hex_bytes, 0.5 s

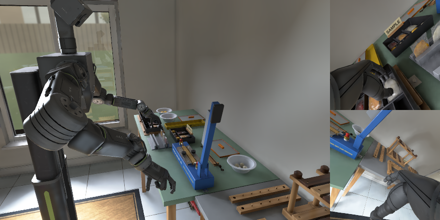R -29 510 626, 0 100 0, 100 0 -10, 74, tips 13 -4 105, 20 83 106, 6 83 105, -9 34 55, -18 33 50. L -80 613 1432, 2 100 0, -96 2 -27, 22, tips 13 -22 105, 20 -57 105, 6 -57 105, -9 -34 55, -18 -33 50. Base. Camera 652, -1 32 95, 100 2 0

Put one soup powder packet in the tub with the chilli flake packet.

8008008008008008001398008008008008008008008008008008008008008008007FB7EE83981E80283ABA6800800800800800800800800800800800800800800800800800800
